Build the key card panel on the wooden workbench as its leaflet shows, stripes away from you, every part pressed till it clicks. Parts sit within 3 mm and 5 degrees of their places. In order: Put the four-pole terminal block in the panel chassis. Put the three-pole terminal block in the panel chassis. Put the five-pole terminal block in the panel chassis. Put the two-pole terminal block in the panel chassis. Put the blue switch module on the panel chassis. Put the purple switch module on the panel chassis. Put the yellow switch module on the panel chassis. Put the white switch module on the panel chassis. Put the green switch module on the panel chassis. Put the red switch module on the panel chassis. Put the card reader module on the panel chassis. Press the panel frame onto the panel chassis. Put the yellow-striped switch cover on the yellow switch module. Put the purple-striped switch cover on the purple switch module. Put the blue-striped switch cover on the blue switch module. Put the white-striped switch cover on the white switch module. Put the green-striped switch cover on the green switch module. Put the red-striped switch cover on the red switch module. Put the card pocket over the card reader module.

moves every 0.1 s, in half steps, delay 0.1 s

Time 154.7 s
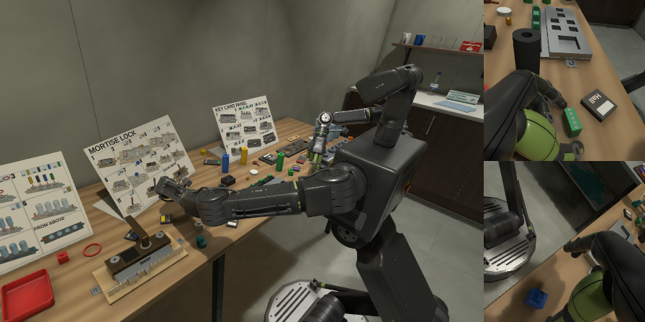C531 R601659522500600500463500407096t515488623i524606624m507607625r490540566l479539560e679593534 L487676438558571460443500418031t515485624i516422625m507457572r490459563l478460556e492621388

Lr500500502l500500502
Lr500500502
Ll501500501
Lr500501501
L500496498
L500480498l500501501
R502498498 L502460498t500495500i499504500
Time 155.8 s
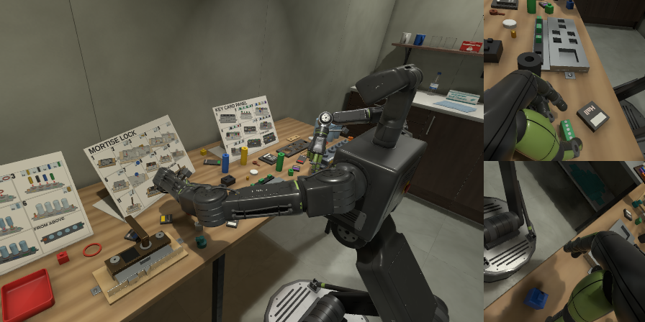C531 R601659522500600500463500407096t515488623i524606624m507607625r490540566l479539560e679593534 L486663437558574465449499414024t515480624i515426625m507456574r490460566l479461560e490614375

L473476457511442526500t500498500i500503500m499500500r500499500e524466369
L476480460509442527500t501494499i501505500r500500499e535464379
L481482469506442527500t500499500i500500501m500500501r500500501e543464389
L489482478502442528500t500494499i500506499m500500499r500500499
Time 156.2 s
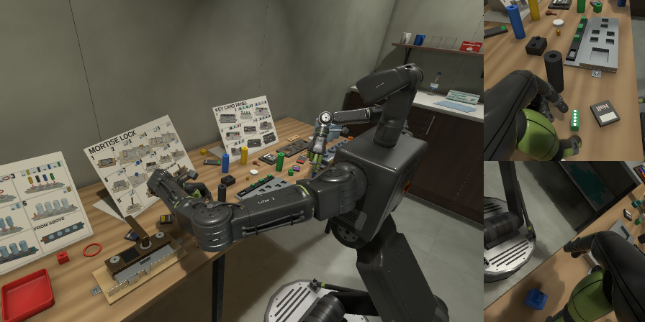C531 R601659521500600500463500407096t515488623i524606624m507607625r490540566l479539560e679593534 L480658429550586494490499401018t516476624i516430625m506456574r490460565l478461559e497606348

L500482488498442529500t499502500i499499500m500500501r500500501l501500501
L510482498494444530500
L518482509491446526500t500504501m500500501
L526482517491450524500
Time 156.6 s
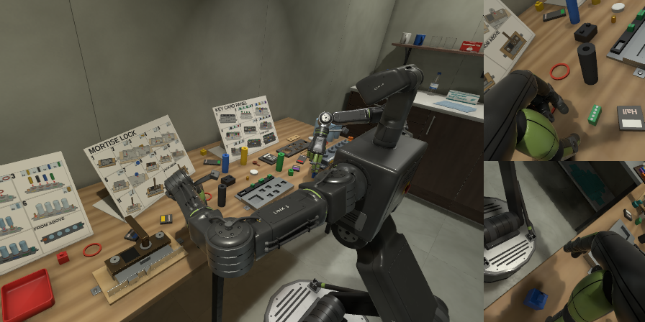C531 R601659521500600500463500407096t515488623i524606624m507607625r490540566l479539560e678593534 L479655428528596508533498406019t515477624i515429625m506456575r490460566l479461560e506601334

L529486523490452522500
L530488527487452519500
L530496529485452517500
L528512527483452518500
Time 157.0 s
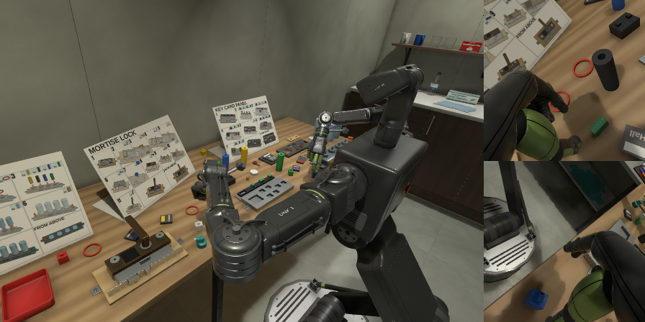C531 R601659521500600500463500407096t515488623i524606624m507607625r490540566l479539560e678593534 L485653433510599507565499424020t515478624i515429625m506456575r490460566l479461560e504601337

L521526522487460515500
L511536512493478507500
L504534501
L502518498
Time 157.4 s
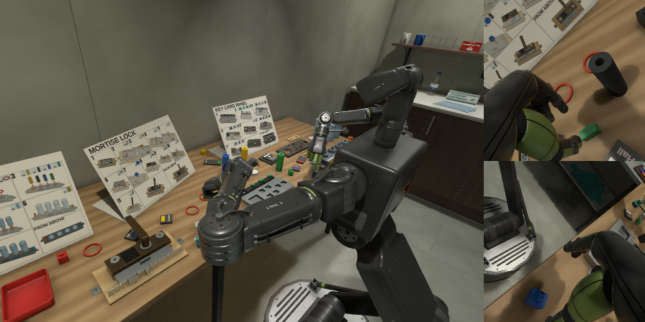C531 R601659522500600500463500407096t515488623i524606624m507607625r490540566l479539560e678593534 L489659437500600500581500441020t515478624i515429625m506456575r490460567l479461560e499605346

L500504498
hold
hold
hold
R505504503t500503501i500496501m500496500 L502504498498498500500
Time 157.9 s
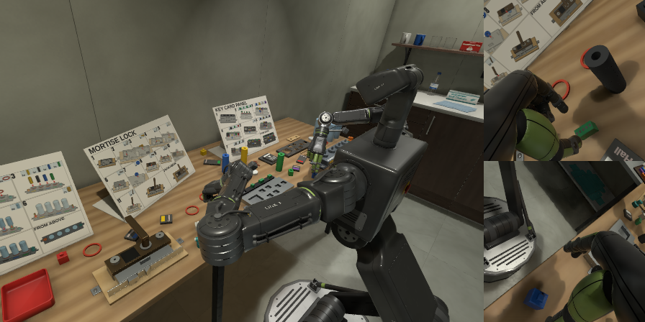C531 R601659522500600500463500407096t515488623i524606624m507607625r490540566l479539560e678593534 L488661437500600500581500441020t515478624i515429625m506456575r490460567l479461560e499605346

R508510509t500511501i500488501m500488500 L502510498498494502500
R509518513i500488501m500488500 L502518500500494502500
R508524511t500512500i500492499m500488500 L502522500500496500500
R507528507t500511500i500491499m500488500 L500526500500496500500
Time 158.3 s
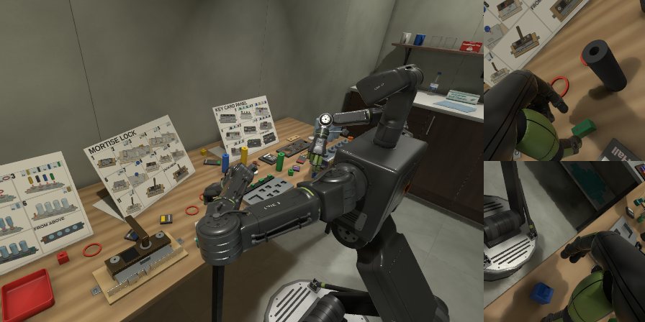C531 R603663524500600500463500407078t515500624i523592626m507593625r490540566l479539560e679595534 L488664437500600500583500444020t515478624i515429625m506456575r490460567l479461560e498607347

R505530503t500512500i500489500m500488500 L500530498t500496500i500504500
R502528502500498500500t500513500i500488500m500488500 L502530498t500493499m500500499r500500499l500500499
R502526500t500511500i500488500m500488500 L502526498t500496500
R502520500500500500500t500510500i500489500m500490500 L502518500t500493499i501506499
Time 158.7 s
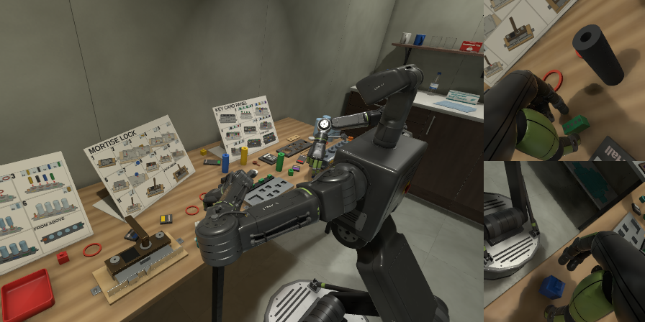C531 R603669525500600500464500407048t515515624i523578625m507578625r490540566l479539560e677596534 L488671436500600500583500445014t515473624i515432625m506457574r490460566l479461559e498609348

R502512498t500503500i500495500m500495500 L502512500t500501500i499500500m500500501
Rt500502500i500497500m500497500 Li500499500l500500501
Rt500499500m500499500
Rt501505499i500496499m500497499r500500499l500500499
